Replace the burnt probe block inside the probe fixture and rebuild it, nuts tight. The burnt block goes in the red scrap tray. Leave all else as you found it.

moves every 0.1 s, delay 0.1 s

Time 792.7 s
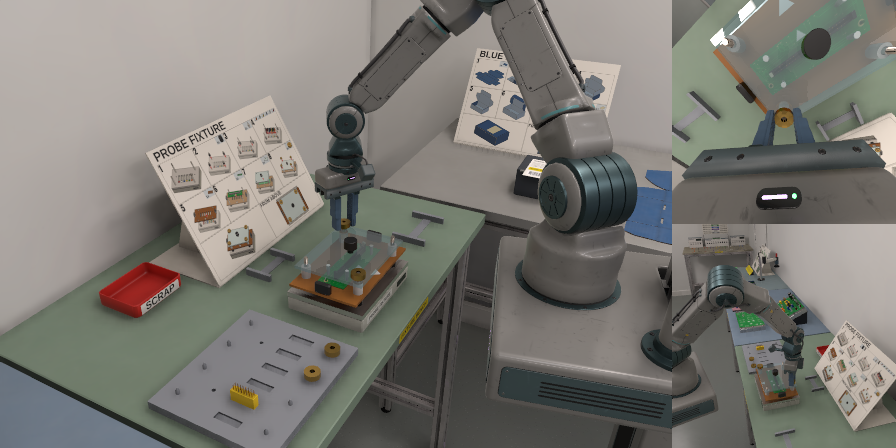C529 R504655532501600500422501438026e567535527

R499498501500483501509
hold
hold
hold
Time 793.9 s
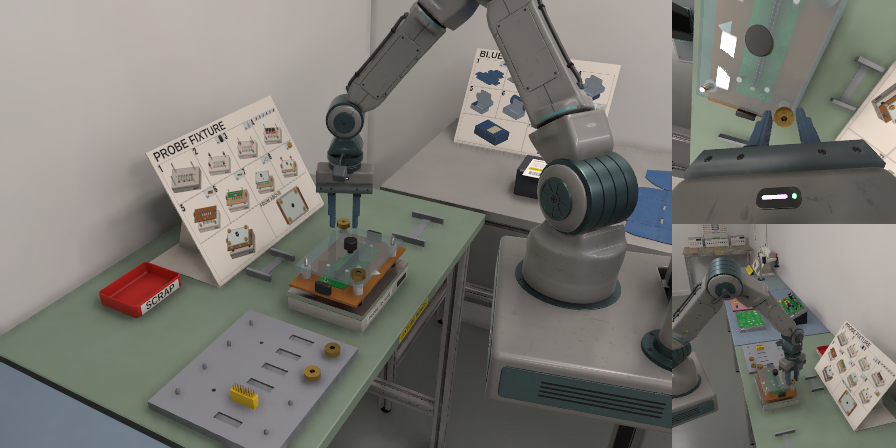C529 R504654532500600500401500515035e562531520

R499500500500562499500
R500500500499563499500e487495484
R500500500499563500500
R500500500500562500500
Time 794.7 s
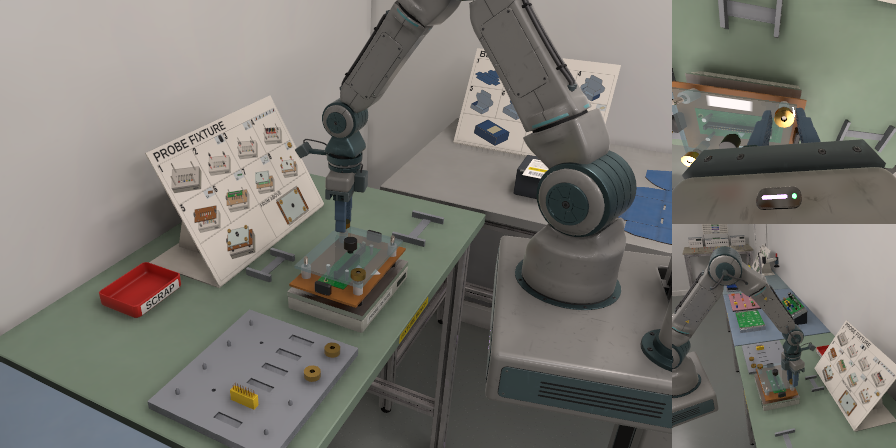C529 R503654532500600501547500588035e549526503

R500500500500562500500
R500500500499563500500
R500500500499563500500e489501486
R500500500500562500500
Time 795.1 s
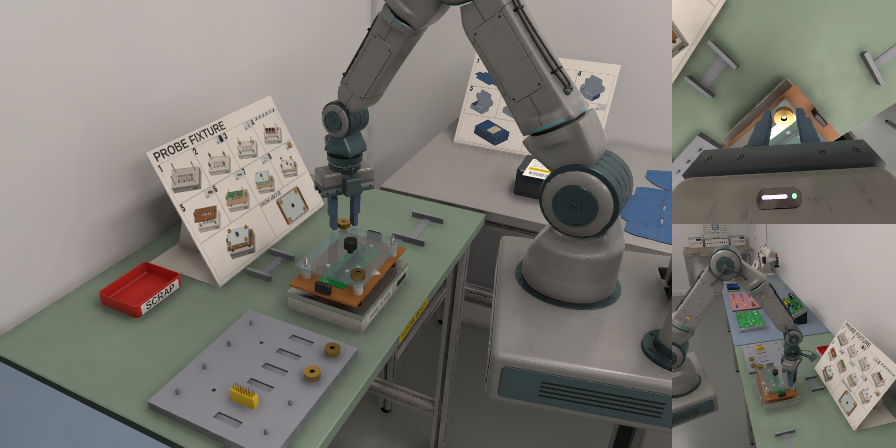C529 R503654532500600500596500529035e545526498

R500500500500562499500
R500500499500563500500
R500500499500563500500
R501501500500563500500
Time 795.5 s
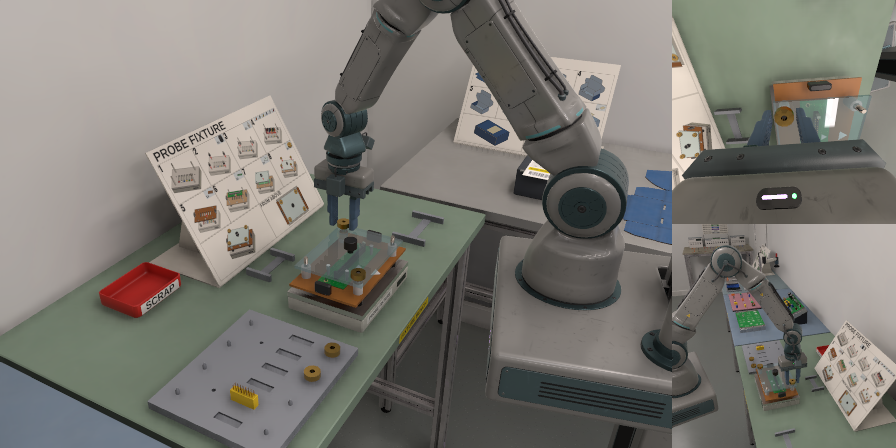C529 R503654532501600500575500434035e539527489

R500501500500562500500
R500500500500562500500
R500500500500562500500e488506484
R501500500500563500500
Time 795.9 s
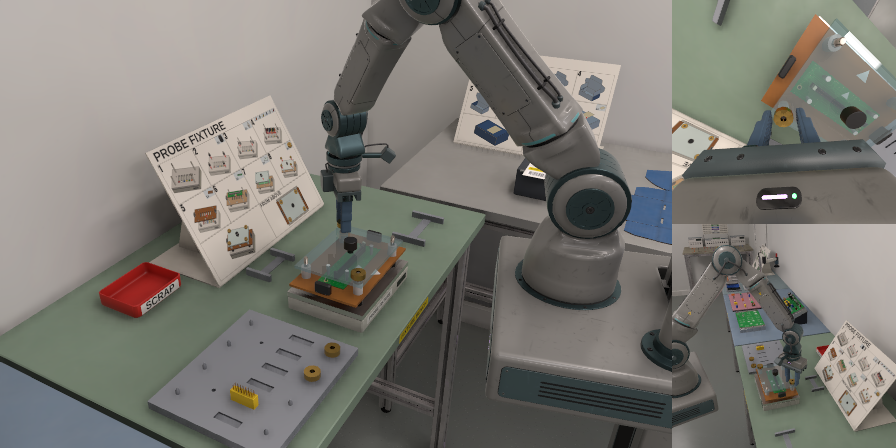C529 R503654532500600500507500400035e534529483

R501500500500560500500
R500500500500548500500
R500501500500532499489
R500500501500516500500
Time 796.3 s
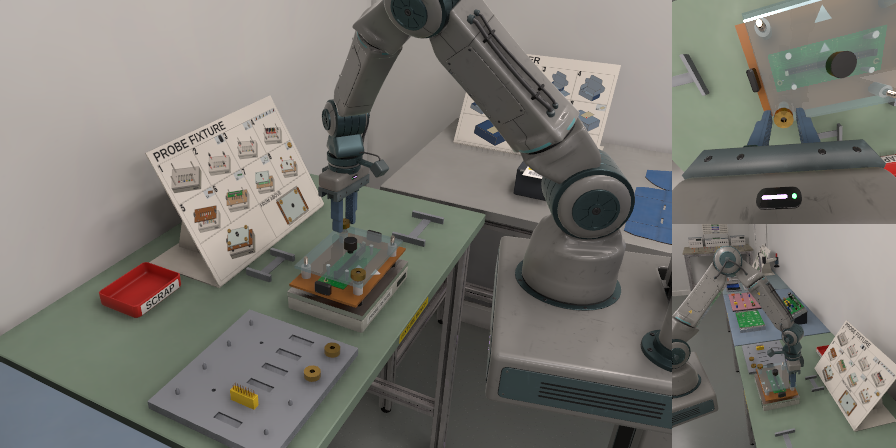C529 R503654532501600500433500425029e528532476

R500500500500506500500
R500500500500501500496
R500500500500496500500
R500500500500476500500
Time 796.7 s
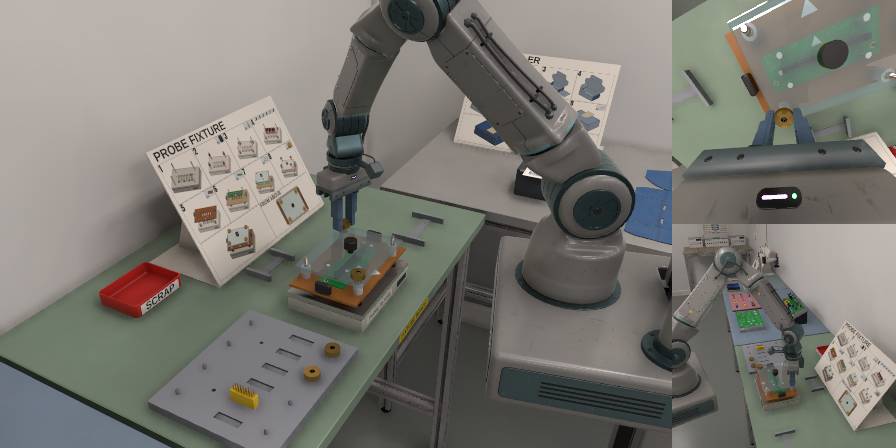C529 R503654532500600500431500428026e528533475

R500500500500454500500
R500500500500442500500
R500499500500439500500
R500499500500439500500
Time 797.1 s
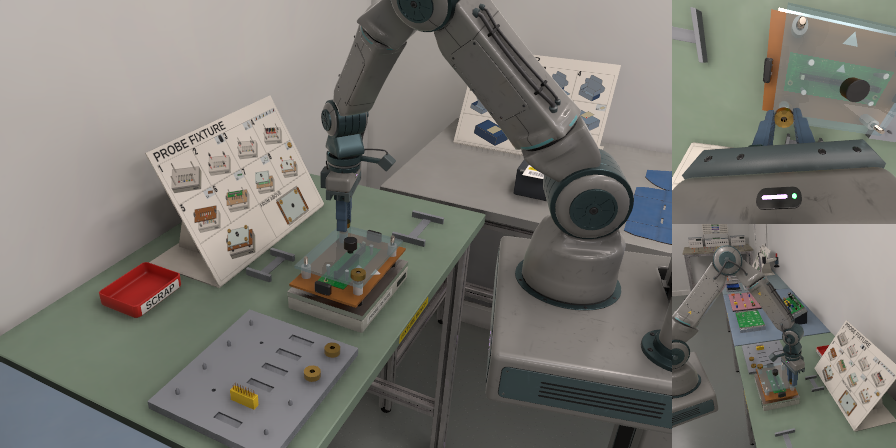C529 R503654532501600500497500400026e533530481

R500499500500440500500
R500499499500440500500
R500499499500440500500
R500499499500440500500
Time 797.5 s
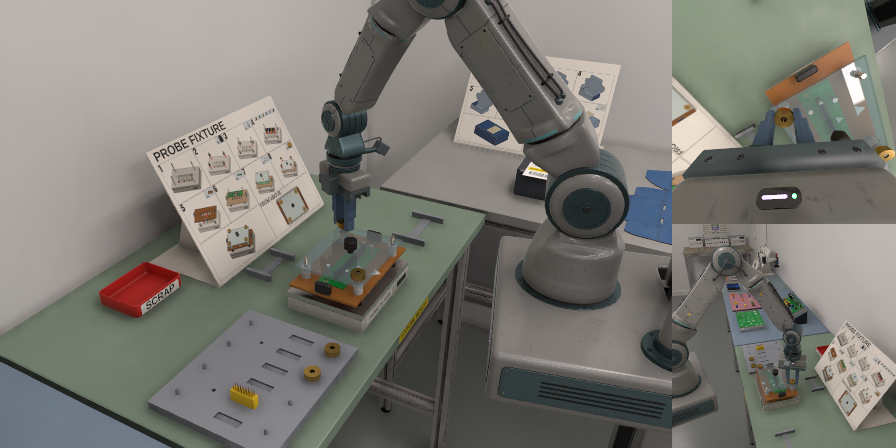C529 R503654532501600501574500433026e538527488

R500498499500440500500
R500498499500440500500e515496520
R500498499500440500500
R500498499499440500500
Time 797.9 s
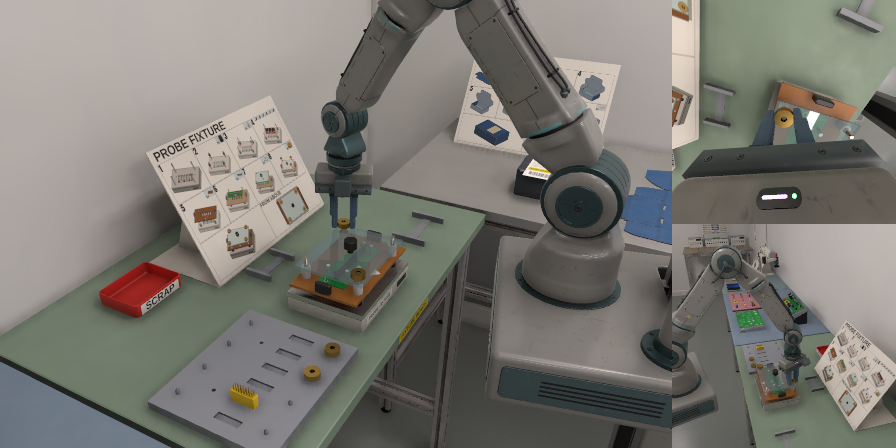C529 R503654532501600501600499501026e542526494

R500498499499440500500
R500498499500440500500
R500497499500439500500
R500497499500439500500
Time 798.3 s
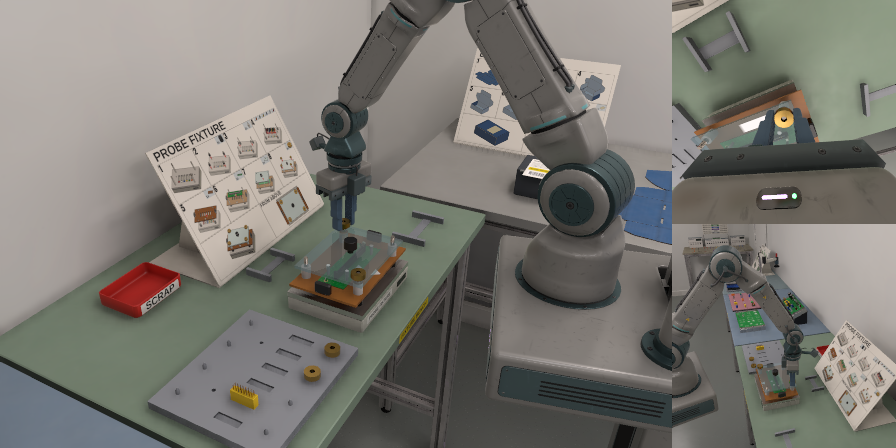C529 R503654532500600501564499577026e548526501

R500497499500440500500
R500497500500440500500
R500497500500440500500
R500497500500440501500
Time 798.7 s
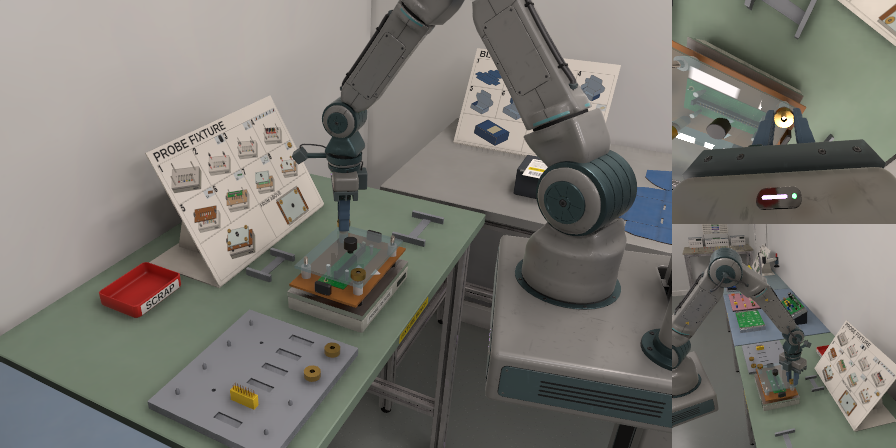C529 R503654532501600500472500596026e554527510

R500497500500440501500
R500496500501440501500
R500496500501440501500
R500496500501440500500
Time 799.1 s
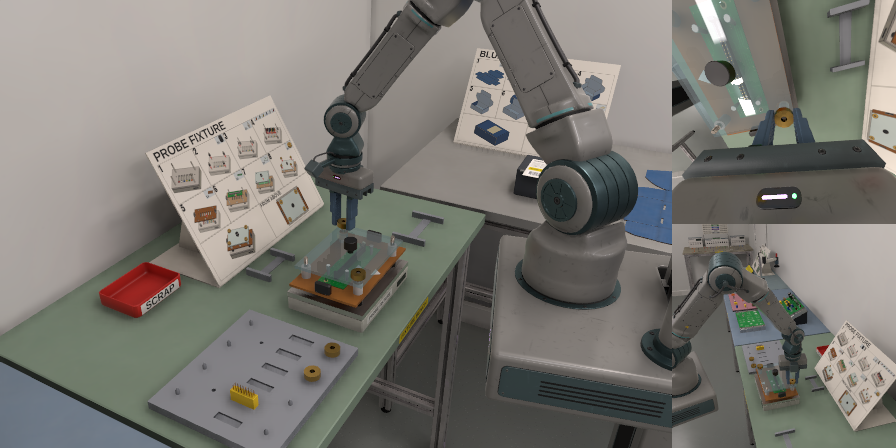C529 R503654532500600500409500542026e559529517

R500496500500440500500
R500496501500440501500
R500496501500440501500e518510521
R500496501501440501500e517512520
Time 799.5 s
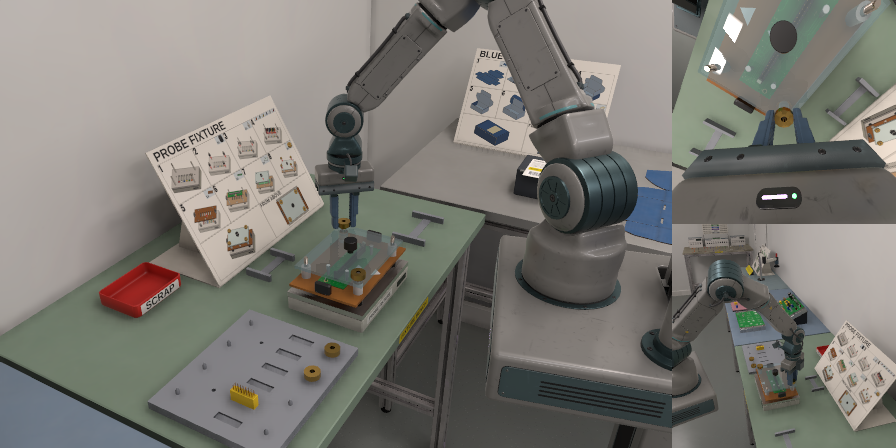C529 R504654532501600500409501458026e565533525

R500496501501440501500
R500496501501440501500
R500496501500444501500
R500500500500464500500
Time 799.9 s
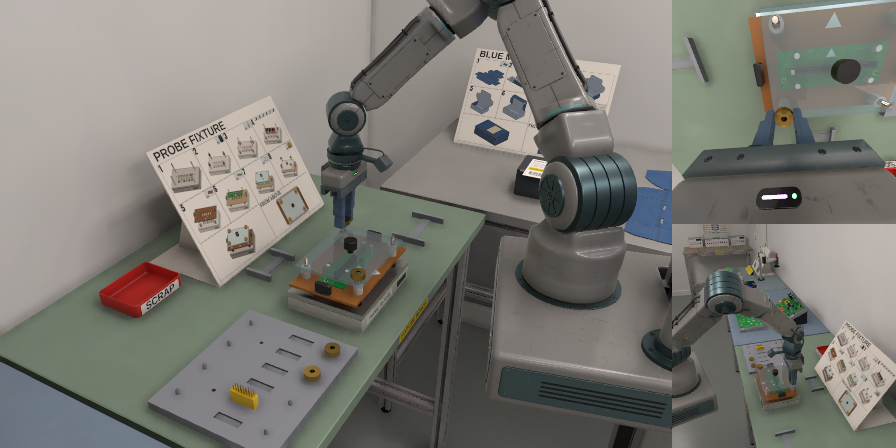C529 R504653532500600501462501408026e570537531

R500501501500485500500
hold
hold
R500492500
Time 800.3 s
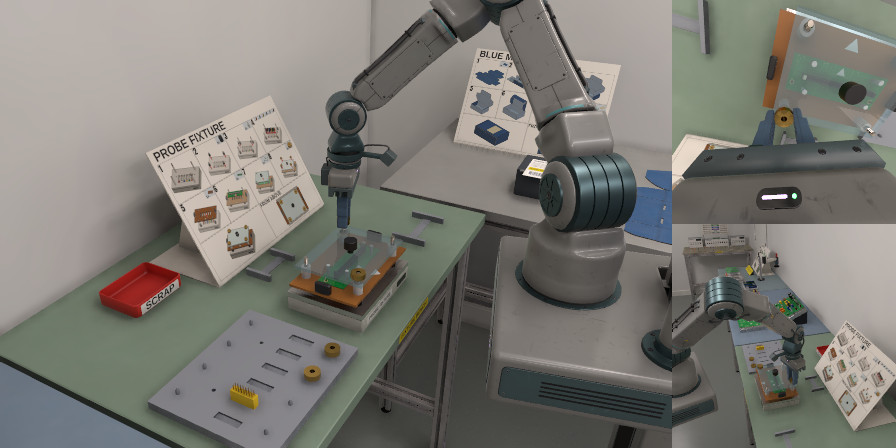C529 R503653532500600500484500401026e572540534

R500482499500503500500
R498478490500513500500
R497482478500525499500
R493487465500536499500
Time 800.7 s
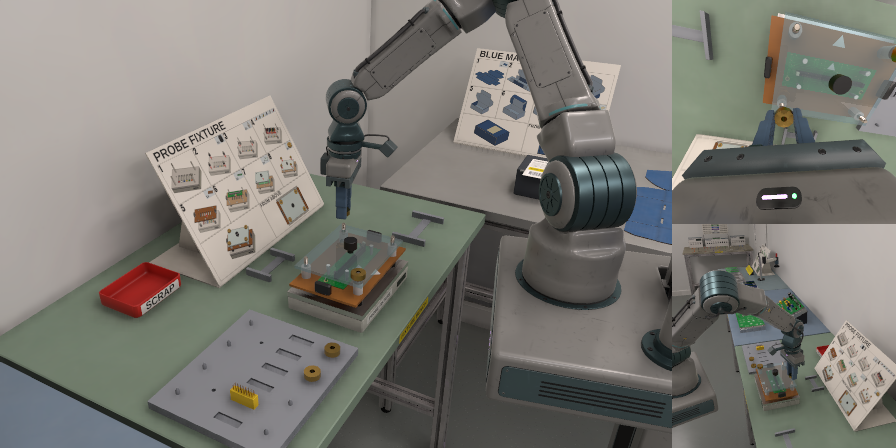C529 R503646528500600500467500406026e572534528

R491491457499544499500
R491495453499548500500
R491498452499550500500
R489502445499550500500
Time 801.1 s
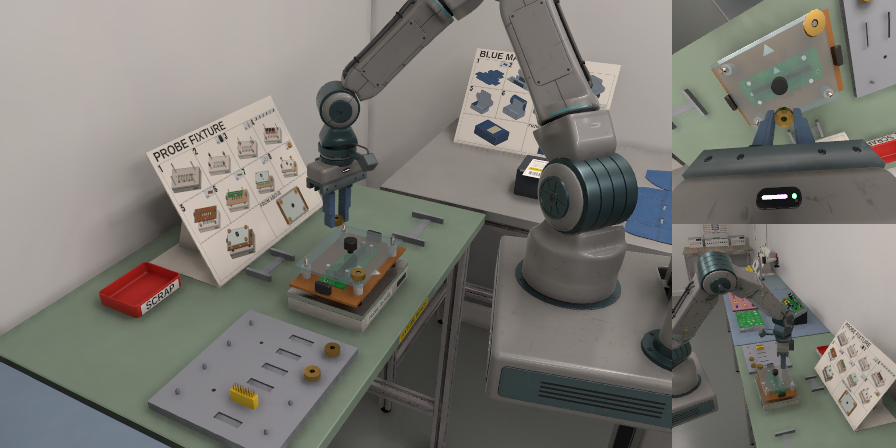C529 R499643513501600500421501438026e566527517

R487504438499549499500
R486507435500549499500e469494461
R487510435500550499500e468498461
R488514435499550500500e468501460
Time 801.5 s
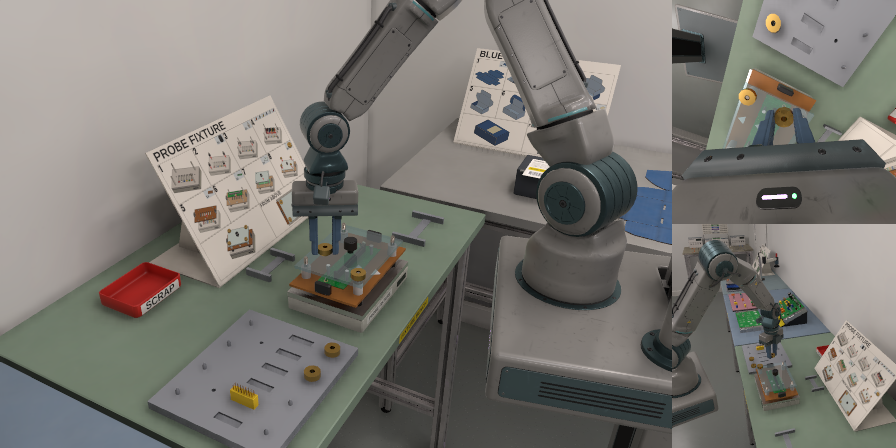C529 R493646484501600500401501513026e551523497

R487516435499549500500e468504457
R487517436500549500500e468507455
R487519436500550500500
R487520437500550500500
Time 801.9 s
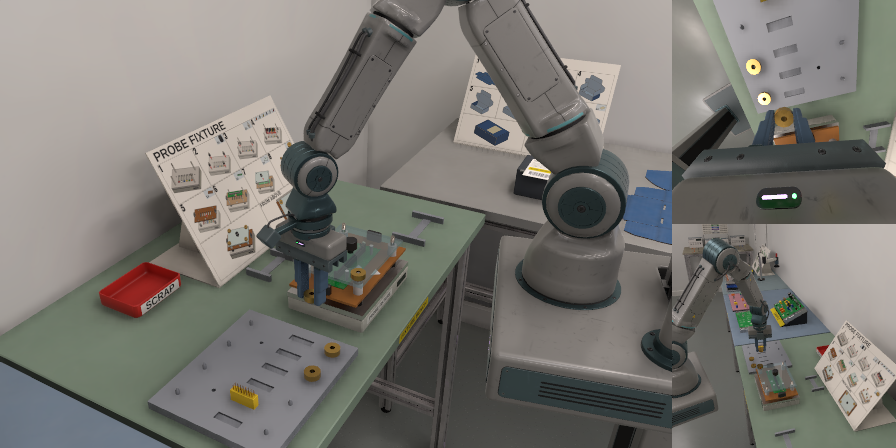C529 R488652461500600501427500568026e541524483

R487520437499550500500
R488519441499549500500
R490520448500548500500
R494523465500542500500
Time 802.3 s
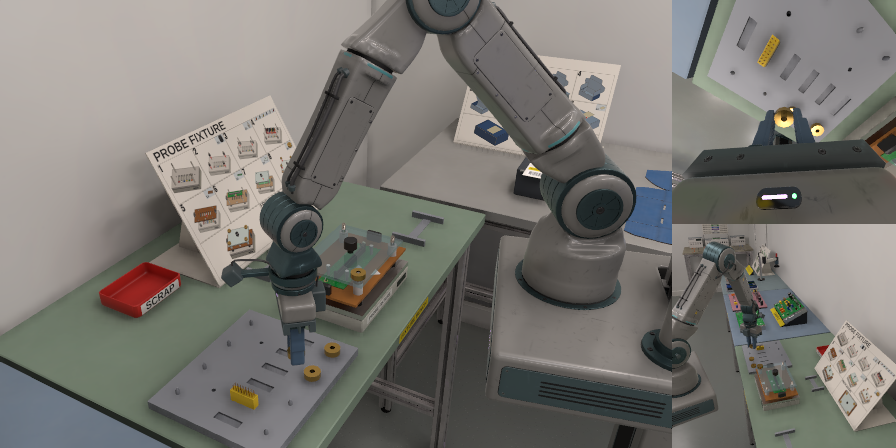C529 R482662434500600501497499600026e528532457

R497524482500533500500
R499518495499519500500
R500509500
R500503501
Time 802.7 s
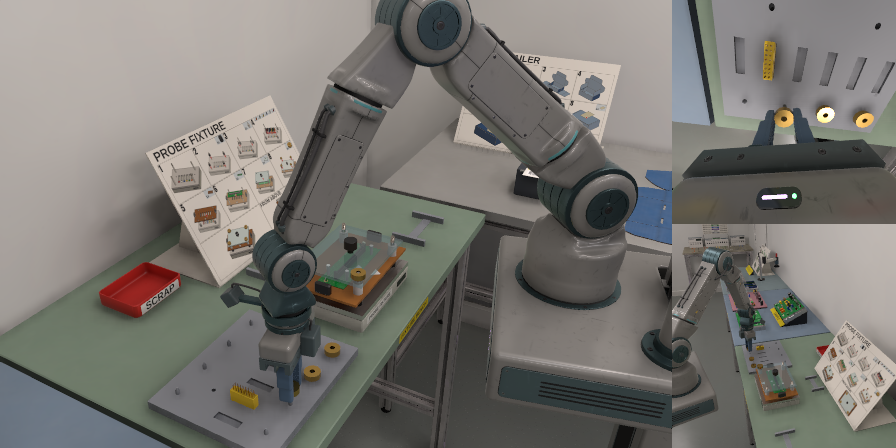C529 R481669429500600500528500596026e525537450

hold
hold
hold
R500505501501500500500
R499511501
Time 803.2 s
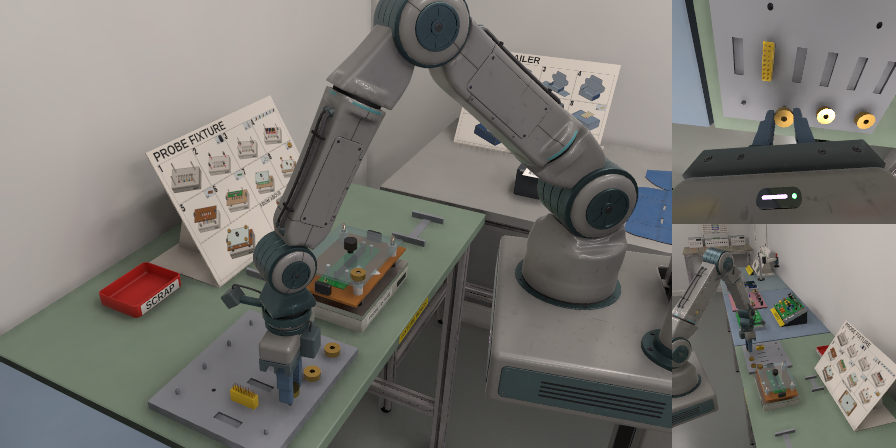C529 R481670430500600501528499596026e524537449

R499513500
R500511500
R500506500
hold
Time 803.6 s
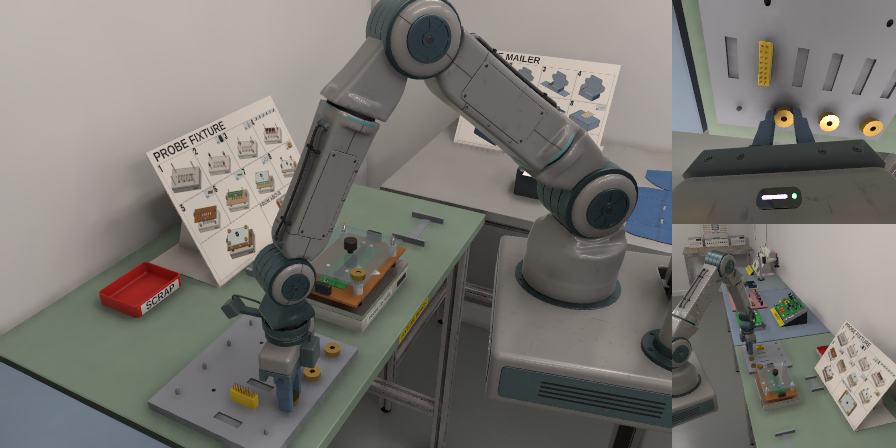C529 R481674430500600501528499596026e522540448

hold
hold
R500500500500500500517
hold
hold
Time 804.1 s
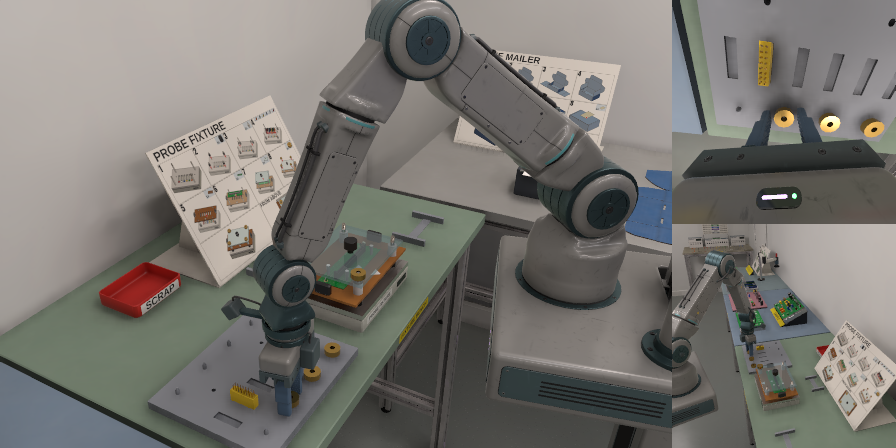C529 R481674430500600501528499596043e522540448

hold
R500496500500507500500
R500488500500520500500
R501479501500534500500
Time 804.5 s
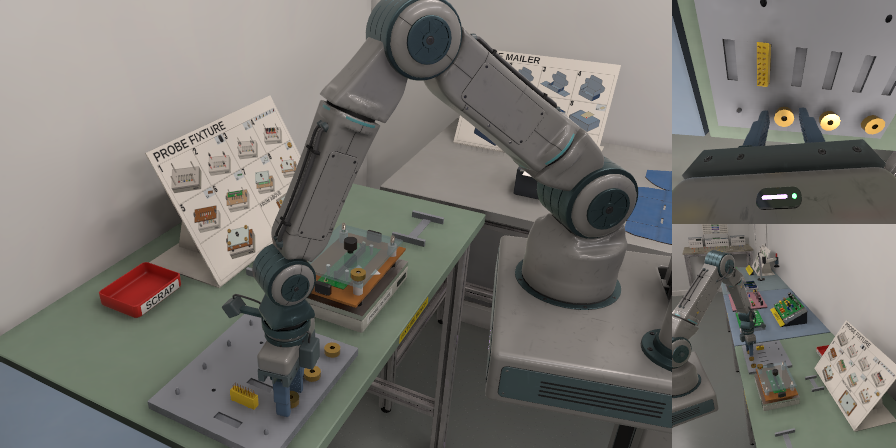C529 R481672430500600501539499592043e523539447

R503474505500546500500
R508474515500553500500
R514477528500555500500
R519480539500555500500
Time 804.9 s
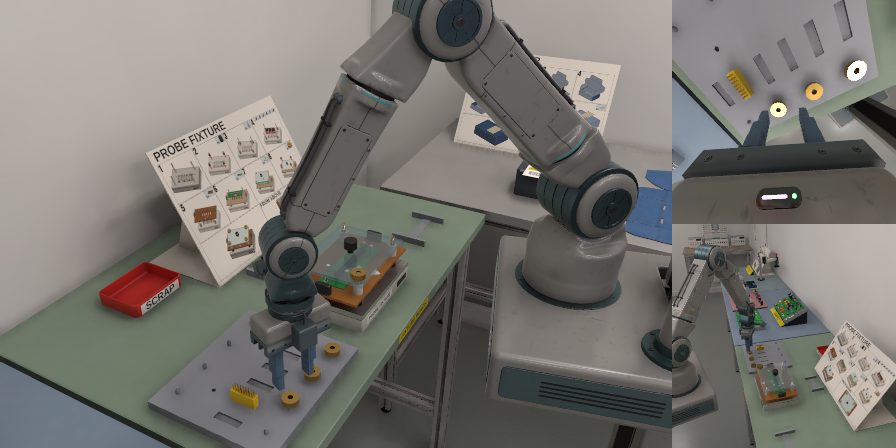C529 R484662435500600501590499544043e532531445

R522481545500555500500e522480512
R523481547500555499500
R523481549500555499500
R524482549501555500500
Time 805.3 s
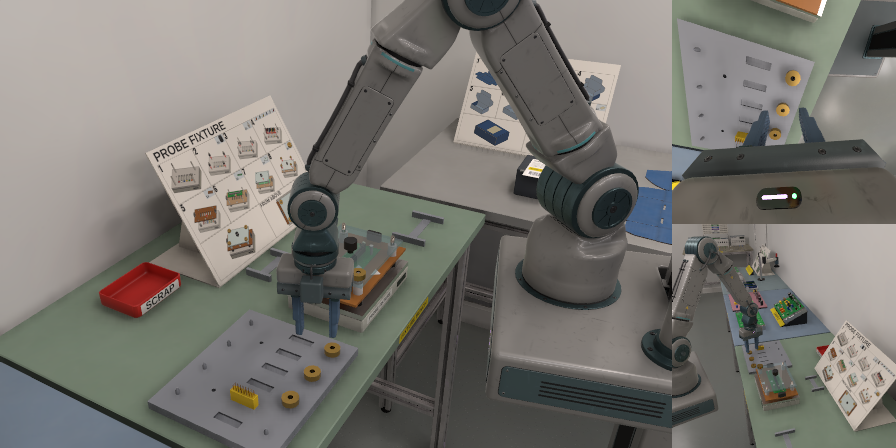C529 R492655452501600500597499476043e539524448

R524482548501555500500
R524482547501554500500
R524483548500554499500
R522487544500555499500
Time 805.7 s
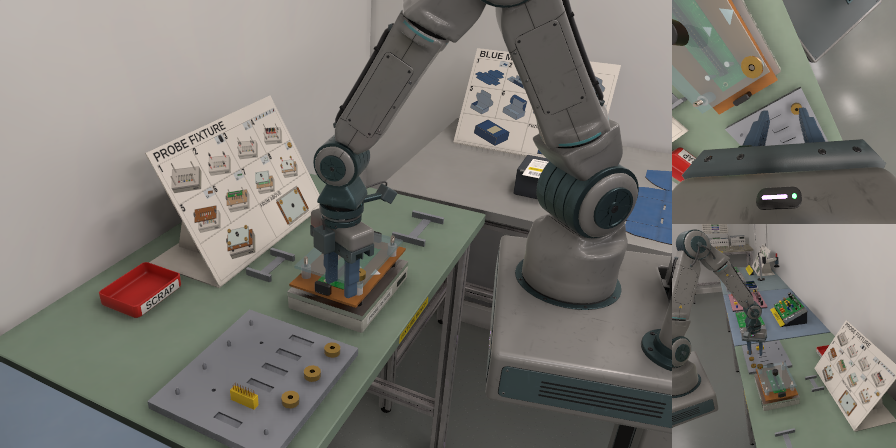C529 R502648471500600500552500414043e549518452

R518492538500555499500
R513499527501550500500
R508508516501542499500
R504512507501528499500
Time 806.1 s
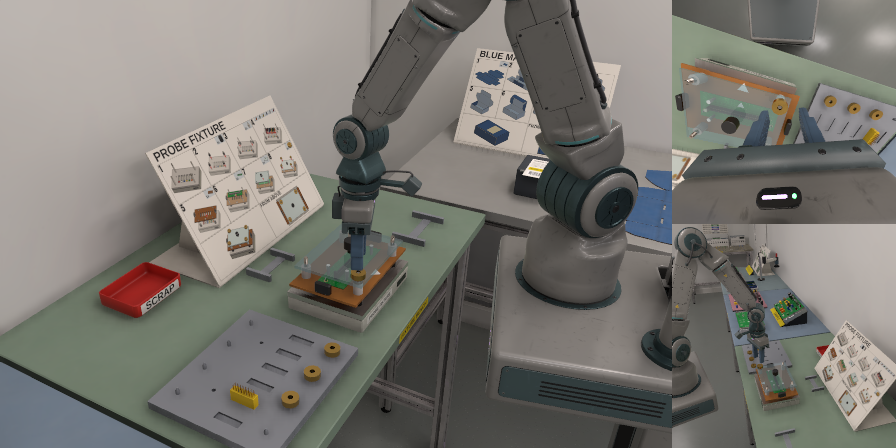C529 R510646485501600499473500404043e551517453

R501511502501513500500
R500506500
R501502500500500500500
hold
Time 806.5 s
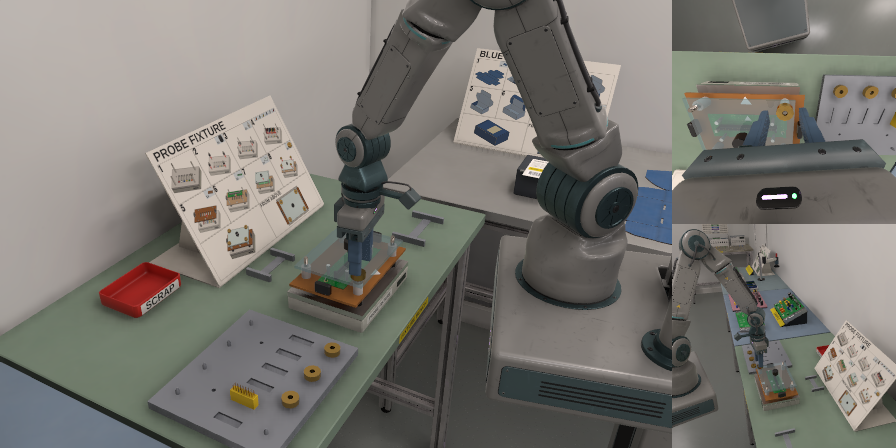C529 R510649486501600500462500408043e548518452

hold
R498506500
R497512500
R498514500
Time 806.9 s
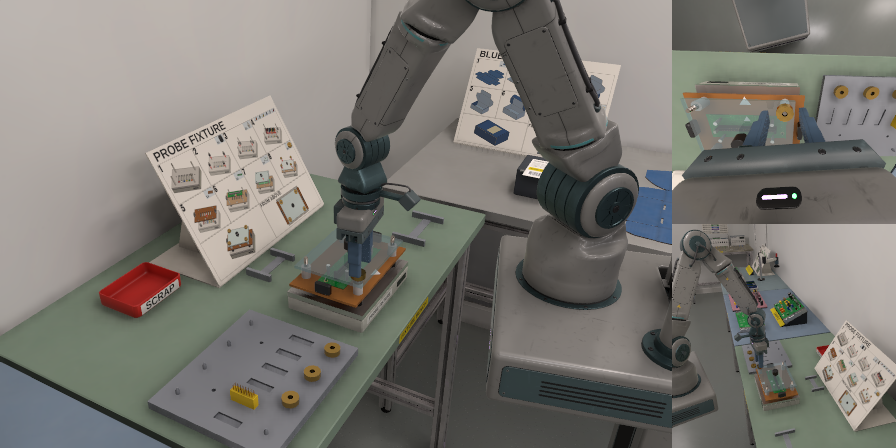C529 R509650486501600500462500407043e547519452

R499512500500500500481
R501507500
hold
R500501500500500500494
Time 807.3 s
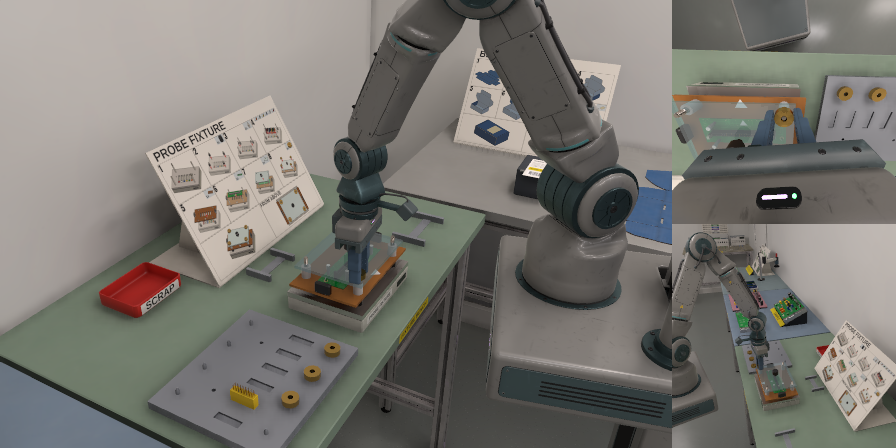C529 R509654486501600500462500408027e542521453

R500501500500496500500
R500501500500475500500
R500501500500452500500
R500501500500439500500
R500501500499436500500
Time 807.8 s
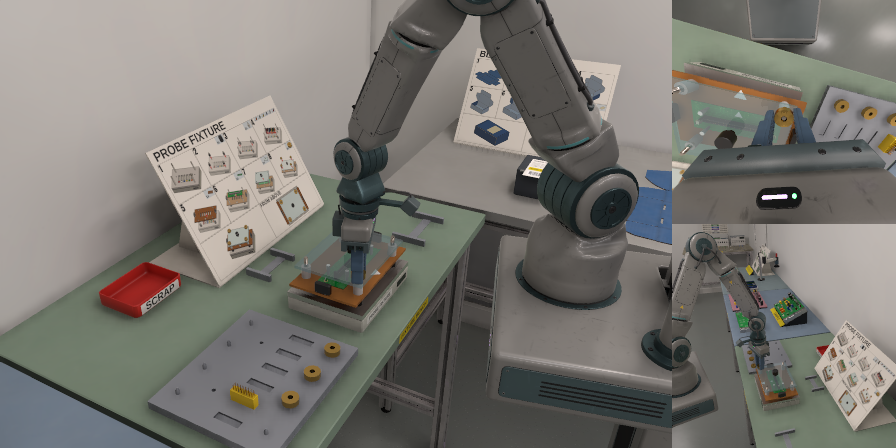C529 R509654486501600500494501400027e543520456

R500501499499436500500
R499500499499437500500
R499500499500437500500
R499500499500436500500
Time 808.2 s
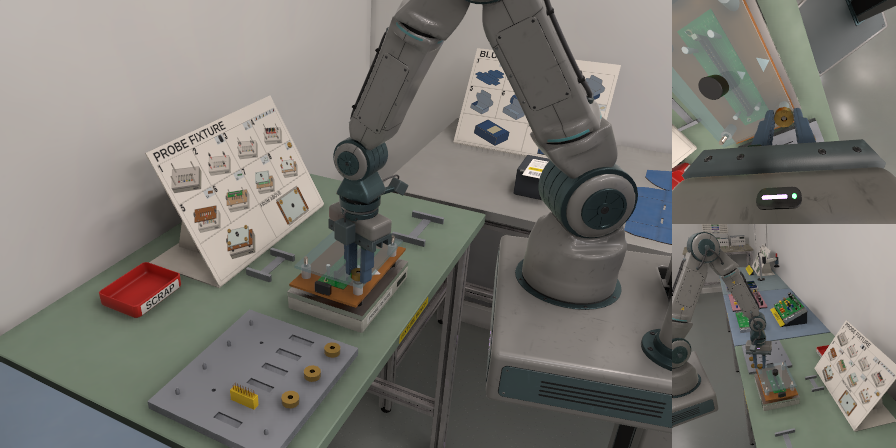C529 R509654486501600501581500442027e546519466

R500500499499436500500
R500500499499437500500e506499523
R500500499499437500500
R500500499500437500500
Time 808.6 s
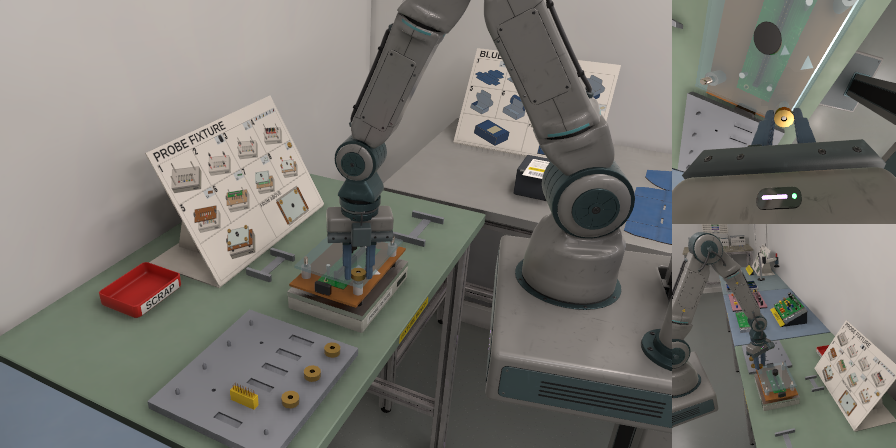C529 R509654486501600501596499527027e548518474

R500500499500437500500
R500500499500437500500
R500499499500437500500
R500499499500437500500
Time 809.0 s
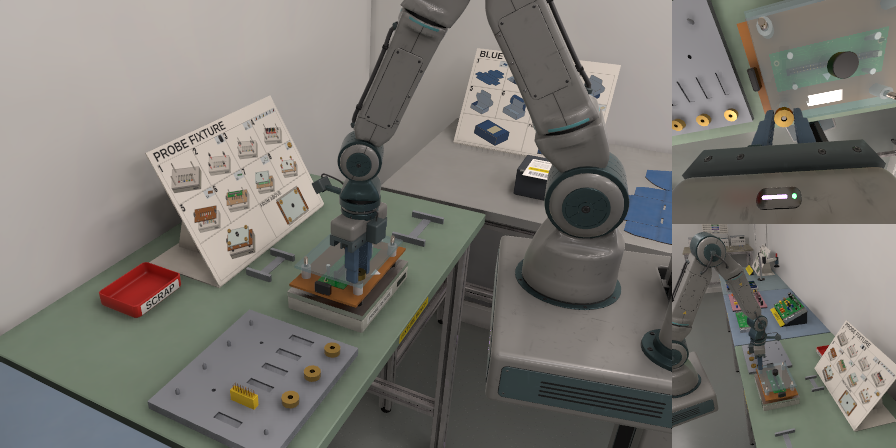C529 R509654486500600501548499588027e550518479

R500499499500437500500
R500499499500437500500
R500499499500438500500
R500499499500438500500
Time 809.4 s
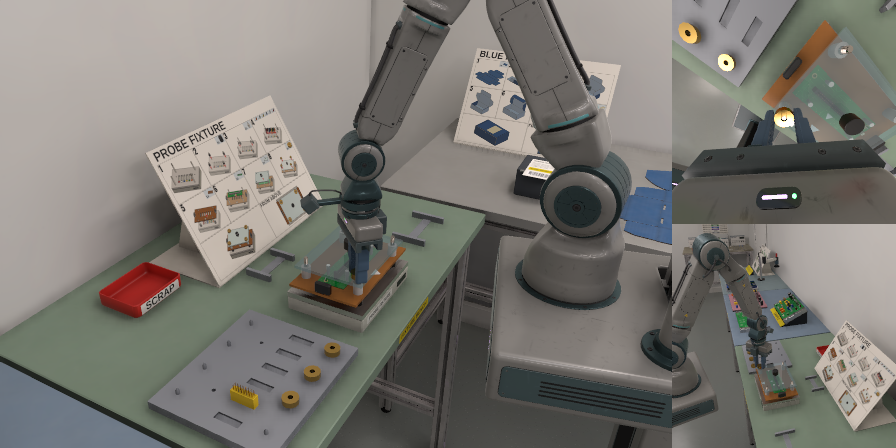C529 R509654486500600500461500592027e551519487

R500499499500437500500
R500499499500437500500
R499499499499437501500
R499499499499438501500
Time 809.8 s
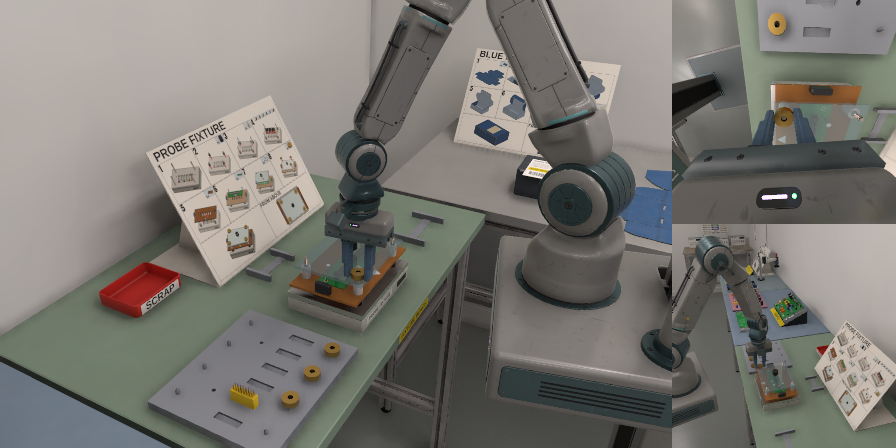C529 R509655486501600501401501516027e554521497

R499498499500438501500e507509527
R499498499500437501500
R499498499500437501500
R499498499500440501500
